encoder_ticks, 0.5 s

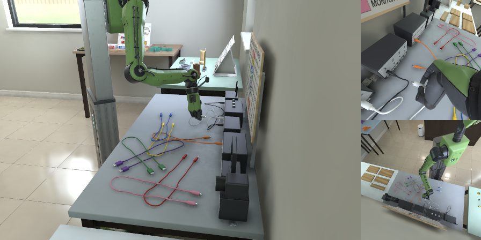R joints -15 22 101 -87 134, 327 -354 74, 37 14 -92, -49 -81 -32, 0, tips 17 36 106, 19 57 108, 6 45 62, -10 43 55. Torso joints 903. Base. Camera -326 -1541 663, 38 83 -41, 91 -41 0
1872,2304,3201,1057,3573,0,17,36,106,19,57,108,6,45,62,-10,43,55,903,0,0,2048

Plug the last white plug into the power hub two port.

1944,2333,3010,1174,3597,0,20,54,95,23,38,94,6,44,63,-10,42,56,903,0,0,2048
